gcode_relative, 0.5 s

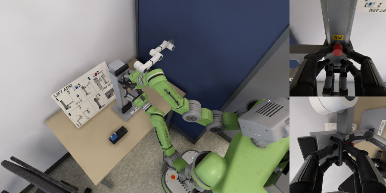R 667 168 1139, 75 12 -65, -64 -11 -76, 2, tips 19 -6 145, 18 12 147, -18 12 147, -18 -6 145. L 670 170 1086, 95 11 31, -12 99 0, 21, tips 18 18 147, 18 -19 148, -18 -29 147, -18 14 147. Base. Camera 164 486 1860, 41 -37 -83, -65 -76 2

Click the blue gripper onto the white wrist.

T1 G91 G1 X-0.2 Y0.3 Z1.4 A0.0 B0.0 C0.0 S0.0
T1 M100 (index) 0.0 -8.4 -2.7
T1 M100 (middle) 0.0 -7.1 -3.0
T1 M100 (ring) 0.0 -0.4 -0.2
T2 G91 G1 X0.0 Y0.0 Z0.0 A0.0 B0.0 C0.0 S1.5
T2 M100 (thumb) -0.1 -26.6 -13.7
T2 M100 (index) 0.0 36.1 -22.7
T2 M100 (middle) 0.0 35.0 -14.9
T2 M100 (ring) 0.0 -29.7 -17.6
